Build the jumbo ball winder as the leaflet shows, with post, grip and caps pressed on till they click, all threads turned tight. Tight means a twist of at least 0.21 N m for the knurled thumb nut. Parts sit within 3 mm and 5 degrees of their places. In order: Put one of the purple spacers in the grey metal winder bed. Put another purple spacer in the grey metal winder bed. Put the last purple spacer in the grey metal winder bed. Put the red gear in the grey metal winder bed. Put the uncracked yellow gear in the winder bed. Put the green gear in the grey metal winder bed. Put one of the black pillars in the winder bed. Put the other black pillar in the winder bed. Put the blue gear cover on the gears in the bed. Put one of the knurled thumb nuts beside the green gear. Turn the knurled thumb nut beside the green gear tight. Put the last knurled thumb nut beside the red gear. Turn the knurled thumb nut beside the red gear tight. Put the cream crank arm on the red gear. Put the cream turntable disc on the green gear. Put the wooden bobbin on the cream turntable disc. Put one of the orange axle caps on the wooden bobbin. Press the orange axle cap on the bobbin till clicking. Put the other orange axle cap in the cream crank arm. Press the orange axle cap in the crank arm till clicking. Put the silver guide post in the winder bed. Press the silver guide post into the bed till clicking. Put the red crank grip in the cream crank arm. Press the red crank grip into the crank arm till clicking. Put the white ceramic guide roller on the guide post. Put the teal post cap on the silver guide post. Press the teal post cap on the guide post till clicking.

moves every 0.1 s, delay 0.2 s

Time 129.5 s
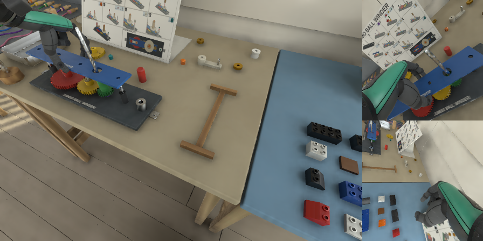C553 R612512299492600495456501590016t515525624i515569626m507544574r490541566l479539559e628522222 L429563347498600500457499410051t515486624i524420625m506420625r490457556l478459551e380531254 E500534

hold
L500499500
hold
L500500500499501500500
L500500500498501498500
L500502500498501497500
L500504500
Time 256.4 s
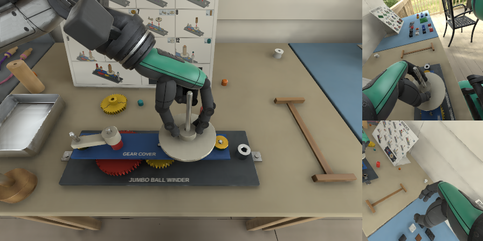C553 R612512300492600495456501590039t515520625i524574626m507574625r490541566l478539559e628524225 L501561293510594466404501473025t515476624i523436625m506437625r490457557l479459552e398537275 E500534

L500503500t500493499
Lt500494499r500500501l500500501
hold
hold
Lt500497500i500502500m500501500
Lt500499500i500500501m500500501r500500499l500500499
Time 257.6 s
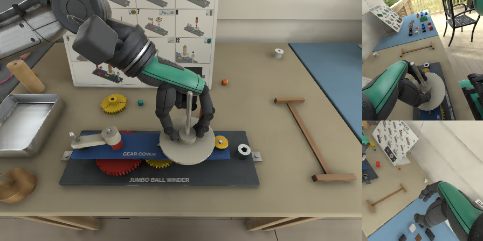C553 R612512300492600495456501590039t515520625i524574626m507574625r490541566l478539559e628524225 L501563294510594466404501473029t515478624i524434625m506435625r490458558l478459552e397538275 E500534

Lt500501500m500489500l500501503
Li500498500m500493501
L498497507r500500502l500500502
L494494520501498500500m500499501r500500502l501500502e501494502
L494493524501497500500m500502500r500500502
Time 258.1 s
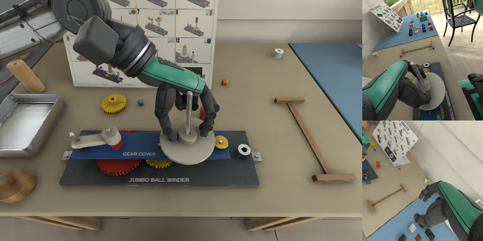C553 R612512300492600495456501590039t515520625i524574626m507574625r490541566l478539559e628524225 L501563294510594466404501473043t515482624i524426626m506421625r490459562l478460555e397538275 E500534

L496495515m500505500r500500502l500500502
Lr500500502
Lr500500502l500500501
hold
Li500499500
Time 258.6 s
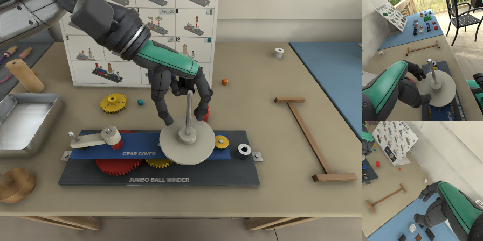C553 R612511299492600495456501590039t515520625i524574626m507574625r490541566l478539559e628524225 L499561300511594467404501470041t515481624i524426626m506424626r490459565l478460558e398536275 E500534

Lt500503501i499495501m500505498l501501501
Lt500512502i497485502m499518487
Lt500523500i495477500m499530467
Lt500526498i493478498m500524458
Lt500519497i494484496m501512465
Lm501502485
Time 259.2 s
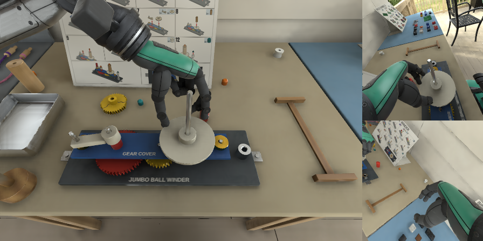C553 R612511299492600495456501590039t515520625i524574626m507574625r490541566l478539559e628524225 L499561300511594467404501470051t515493626i521411628m505444611r490459566l479461559e398536275 E500534

Lm501501493
Lm500500496
hold
L496497503500499500500t500497501i500510502
L485489513501495500500t500491501i500515502
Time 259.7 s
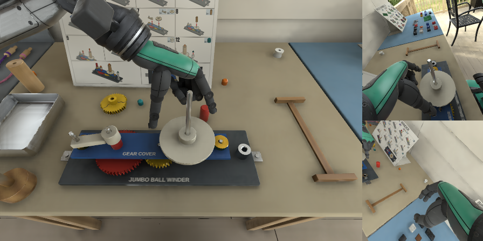C553 R612511299492600495456501590039t515520625i524574626m507574625r490541566l478539559e628524225 L499561300511594467404501470071t515512623i515395624m506456576r490459566l479461560e398536275 E500534

L471482522502492501500t500489501i500516501
L458485525502490501500t500488500i500512500
L450493523501490501500t500489500i500510500
L447499522501490501500t500488500i500505500e475496472
L447499521502491501500t500497500
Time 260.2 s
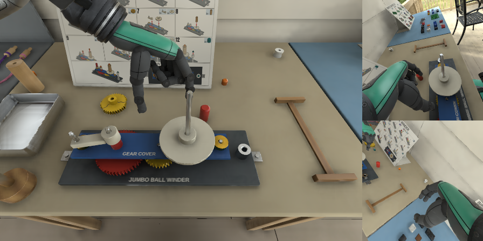C553 R612511299492600495456501590039t515520625i524574626m507574625r490541566l478539559e628524225 L489556308513595470408501462051t515500624i515412625m506456574r490459566l479461560e393534271 E500534

L447499521502490502500t501494500i501506500m500500499r500500499l500500499
L447500521501490502500t500498500i500502500m500501500r500501500l500501500
L448500522501490502500t500496500
L448500521502491502500i500498500m500500501r500500501l500500501
L447500521502491502500t500498500i500499500
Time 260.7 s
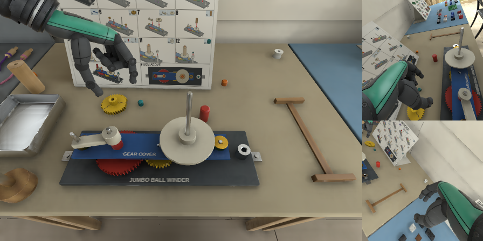C553 R612512300492600495456501590039t515520625i524574626m507574625r490541566l478539559e628524225 L463556318517595475416501446036t515490624i515421625m506456574r490460565l479461559e382534258 E500534

L447499521502490501500e492495485
L448500521501490502500e494495488
L448499521501490502500
L448500521501490502500
L448500521502490502500
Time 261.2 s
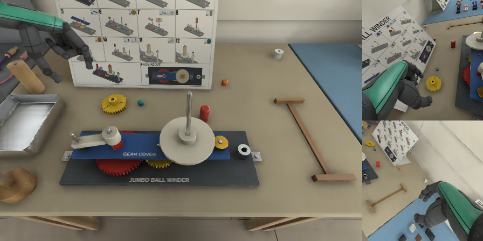C553 R612512300492600495456501590039t515520625i524574626m507574625r490541566l478539559e628524225 L436556329518596481426501433035t515487624i515420625m506456575r490460566l479461560e378532250 E500534

L448500521502490502500
L447499521501490502500
L448500521501490502500
L451500520501491503500
L456501518501492503500e505495510
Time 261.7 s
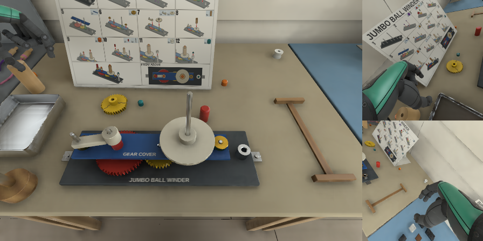C553 R612512300492600495456501590039t515520625i524574626m507574625r490541566l478539559e628524225 L412556339519597486438500422034t515487624i515420625m506456575r490460566l479461560e378532249 E500534

L463503515501493502500
L473506511
L484508507501498501500
L493506503
hold
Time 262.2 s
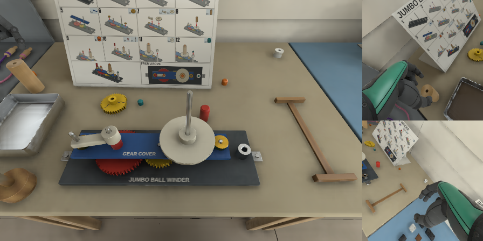C553 R613511299492600495456501590039t515520625i524574626m507574625r490541566l478539559e628524225 L389557347518598489450500414034t515487624i515420625m506456575r490460566l479461560e380530254 E500534

hold
L503506498500499501500
L504513496
L503516496
L501514498
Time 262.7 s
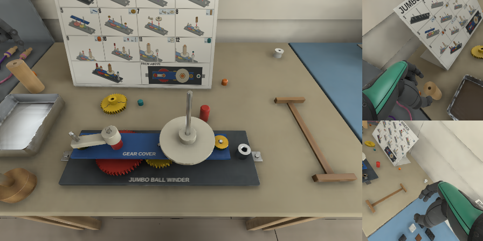C553 R612511299492600495456501590039t515520625i524574626m507574625r490541566l478539559e628524225 L387559348517598490451500413034t515487624i515420625m506456575r490460566l479461560e380531254 E500534

L500510500
L500508500
hold
L500501499
hold
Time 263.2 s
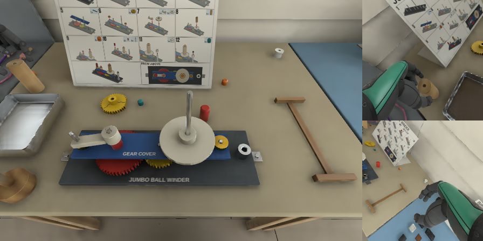C553 R612511299492600495456501590039t515520625i524574626m507574625r490541566l478539559e628524225 L388565347517598490451499413034t515487624i515420625m506456575r490460566l479461560e379533252 E500534

Lt500495500i500505500
hold
Li500505500
Lt500496500i500505500
Lt500496500i500505500
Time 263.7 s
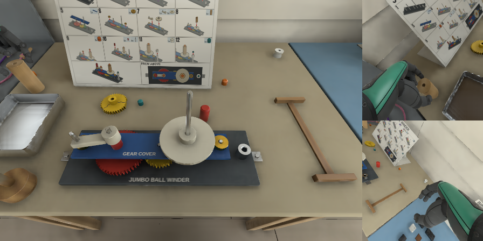C553 R612511299492600495456501590039t515520625i524574626m507574625r490541566l478539559e628524225 L388566347517598490451500413029t515484624i515423625m506456575r490460566l479461560e379533252 E500534

Lt500496500i500505500
Lt500496500i500505500
Lt500496500i500505500
Lt500498500i500502500
Lt500494499i500506499m500500498r500500498l500500498
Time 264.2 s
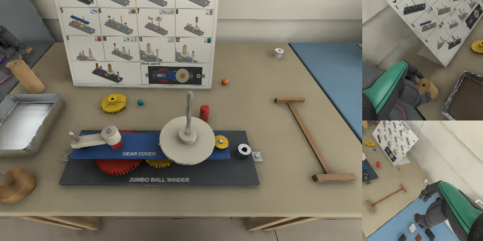C553 R612511299492600495456501590039t515520625i524574626m507574625r490541566l478539559e628524225 L388566347517598490451500413021t515479625i515430626m506456575r490460566l479461560e379533252 E500534

L500500500t501491498i501509498m500500497r500500497l501500497
Lm500500497
Lt501490498i501510498m500500497r500500497l501499497
Lm500500497r500500497
Lm500500497r500500497l500500498
Lm500500497r500500497l500500498
hold
Lm500500497r500499497l500499498
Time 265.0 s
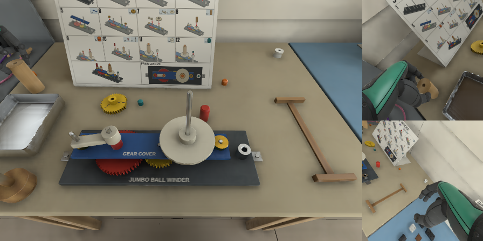C553 R612511299492600495456501590039t515520625i524574626m507574625r490541566l478539559e628524225 L388566347517598490451500413020t515478624i515430626m506456569r490460561l479460555e379533252 E500534

L500498500
L500497500m500500497r500499498l500499498
L500494500
L502491499m500499498r499499498
L509485495500501500500
L519480490500503500500
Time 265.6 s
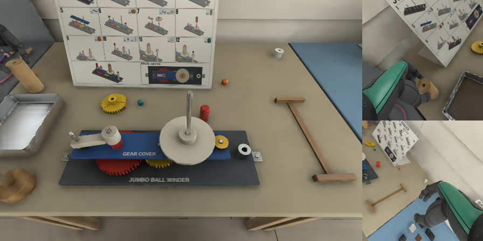C553 R612511299492600495456501590039t515520625i524574626m507574625r490541566l478539559e628524225 L388565347517598490451500413020t515478624i515430626m506456564r491459557l478459552e379533252 E500534

L530477485500506500500
L539478481500508500500
L544479478500509500500
L545480477499509500500e497494493
L545479477499509499500e498493496
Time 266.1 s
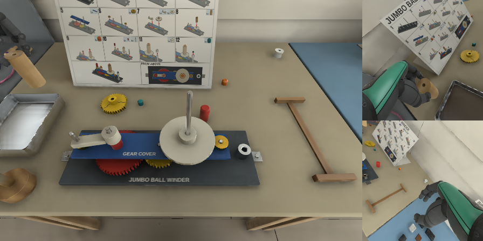C553 R612511299492600495456501590039t515520625i524574626m507574625r490541566l478539559e628524225 L399556342516598489445500417020t515478624i515430626m506455563r490458556l478459552e377531249 E500534

L546479478500510499500
L546481478500510499500
L546479478500509500500
L546479477499509500500
L546480477499509500500
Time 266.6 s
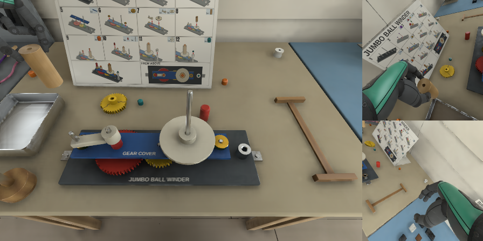C553 R613511299492600495456501590039t515520625i524574626m507574625r490541566l478539559e628524225 L422546331514598487432500427020t515478624i515430626m506455563r490458556l478459551e377529247 E500534

L546480478499510499500
L546480478500510499500
L545479478500509499500t499490499i501510498r500499499l500499499e509492516
L545480477500509500500e511491518
L545480477500509500500e513491520
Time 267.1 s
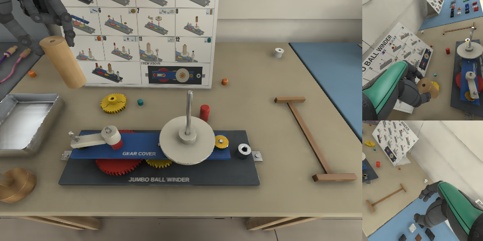C553 R612511299492600495456501590039t515520625i524574626m507574625r490541566l478539559e628524225 L445536320511598484421499439020t515478624i515430626m506455563r490458556l478459551e379527253 E500534

L546480477499509500500e516492523
L546480477499509499500t502490498e518489523
L546480477500510499500e521488524
L546480477500510499500e523487524
L545480478500509500500
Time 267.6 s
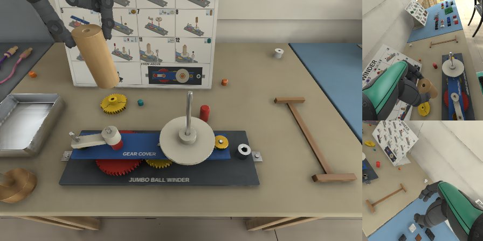C553 R612512300492600495456501590039t515520625i524574626m507574625r490541566l478539559e628524225 L468527309508598482412498452020t513478625i515431626m506455563r490457555l478458551e386523263 E500534

L545481478500508500500
L544482478500508500500
L539485480500508499500
L532488484500507499500
L523495488e515493508
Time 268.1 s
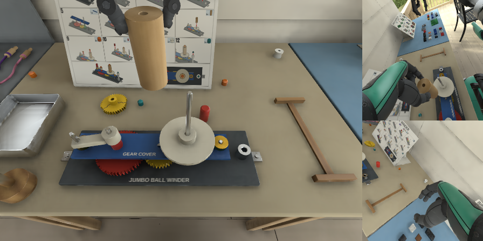C553 R612512300492600495456501590039t515520625i524574626m507574625r490541566l478539559e628524225 L491517298505598481406498466020t514478625i515430626m506455563r490457555l478458551e400516276 E500534

L514502492500502500500e507495503
L506503496
L502501499
hold
L500500500
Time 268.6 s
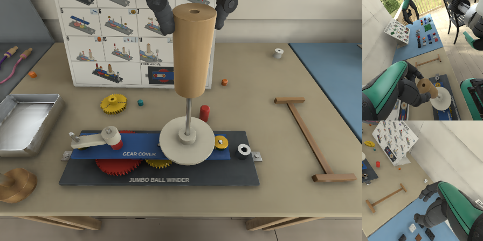C553 R612512300492600495456501590039t515520625i524574626m507574625r490541566l478539559e628524225 L502515293504598481404498473020t514478625i515430626m506455563r490457555l478458551e407512280 E500534

hold
L499500500499500499500
L498503500
L498505500498500499500
L499504500
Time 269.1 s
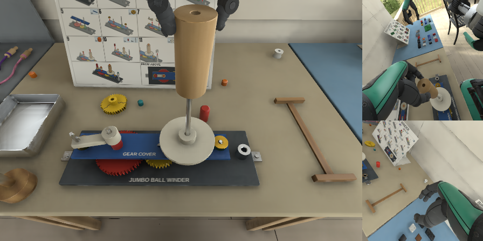C553 R612512300492600495456501590039t515520625i524574626m507574625r490541566l478539559e628524225 L502516293504598480404499473020t514478625i515430626m506455563r490457555l478458551e407513280 E500534

L500503500
L500503500
L500503500
L500503500
hold
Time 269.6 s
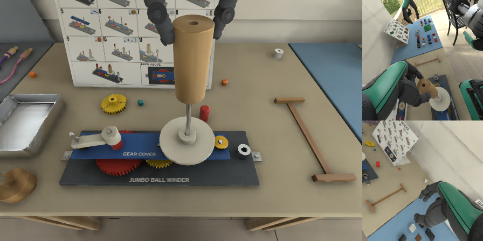C553 R612512300492600495456501590039t515520625i524574626m507574625r490541566l478539559e628524225 L501518293505598479404499473020t514478625i515430626m506455563r490457555l478458551e406514280 E500534

L500501499
hold
hold
hold
L499506500
L500513500
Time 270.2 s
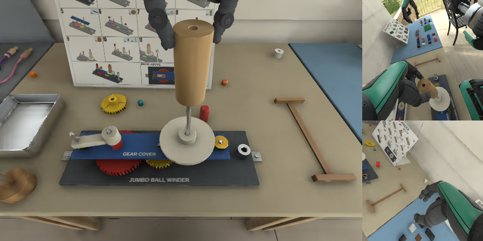C553 R612512300492600495456501590039t515520625i524574626m507574625r490541566l478539559e628524225 L501519293505598479404499473020t514478625i515430626m506455563r490457555l478458551e406515280 E500534

L500521500
L500525500
L500528500
L500528500
L500526500e493508496
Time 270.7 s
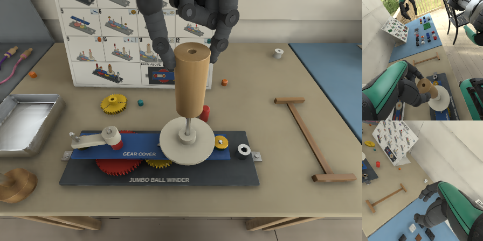C553 R612512300492600495456501590039t515520625i524574626m507574625r490541566l478539559e628524225 L501526293505598479404499473020t514478625i515430626m506455563r490457555l478458551e404519279 E500534

L500523499e493507496
L500518499500500500500
L500515500
L500510500
L500508499
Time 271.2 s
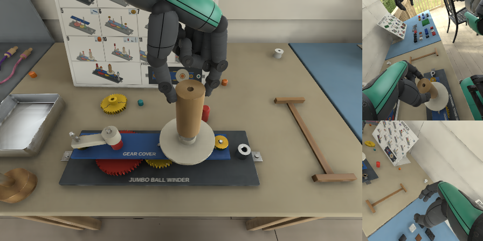C553 R613512299492600495456501590039t515520625i524574626m507574625r490541566l478539559e628524225 L501539293505598479404499473020t514478625i515430626m506455563r490457555l478458551e401524278 E500534

hold
L500501500
hold
hold
hold
hold
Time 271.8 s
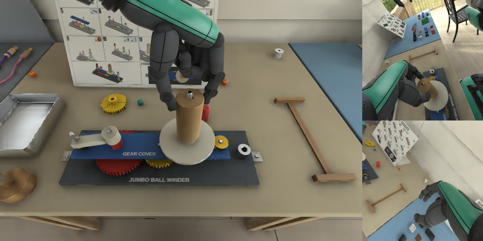C553 R612511299492600495456501590039t515520625i524574626m507574625r490541566l478539559e628524225 L502542293505598479404499473020t515478625i515431626m506455563r490457555l478458551e400526278 E500534

hold
L500501500
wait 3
Rt500497501i499504501m499496498
Rt500487501i497515501m498483488
Rt500476500i495524500m499471468
Rt500473498i494523498m500476459
Rt500480497i494517497m501488465
Rm501498481
Rm501500492
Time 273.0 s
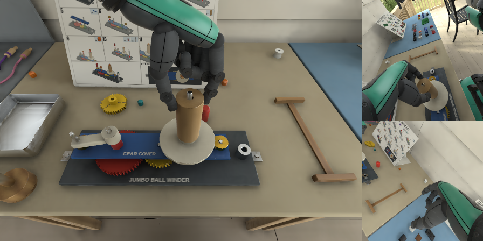C553 R612511299492600495456501590059t515498625i519597626m505546594r490541566l478539559e628524225 L502542293505598479404499473020t515478625i515430626m506455563r490457555l478458551e400526278 E500534

hold
Rm500500499
R499500500t500507502i499493502 Lt500492498i501508498
R494500504t500512502i499487502 Lt500497500i500503500
R488501508500501500500t500515501i500484501 Lt500501500i500499500
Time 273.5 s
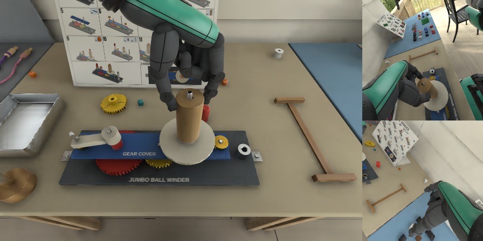C553 R612511299492600495456501590071t515488623i515605624m506544575r490541566l478539559e628524225 L502542293505598479404499473020t515478625i515430626m506455563r490457555l478458551e400526278 E500534

R478509515500503499500t500511500i500489500 Lt500501500
R470519521501505499500t500509499i500491499 Lt500502500i500498500
R465527524501506499500t500510500i500489500 Lt500502500i500498500
R463530525501506499500t500513500i500488500 Lt500505500i500494500m500500501r500500501l500500501
R461531526501506499500t500512500i500488500 Lt500507500i500492500m500501505r500501504l500502504
